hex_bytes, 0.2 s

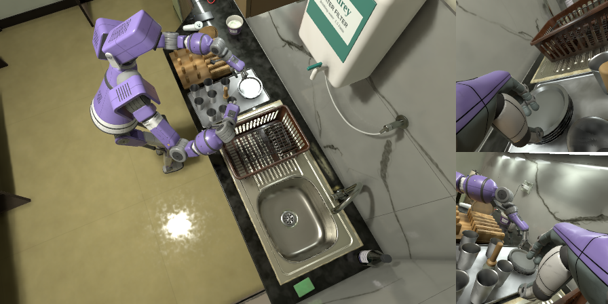R -17 1238 684, 0 90 43, 33 -41 85, 42, tips 15 18 125, 24 75 125, 7 75 125, -10 40 66. L 38 1356 979, 20 97 -10, -86 22 46, 27, tips 15 -25 124, 24 -68 125, 6 -68 125, -10 -40 66. Base. Camera 2293, -2 94 35, 100 2 0

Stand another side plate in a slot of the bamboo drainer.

8008008008008008008F280080080080080080080080080080080080080680381A7FC8097FDB6D800800800800800800800800800800800800800800800
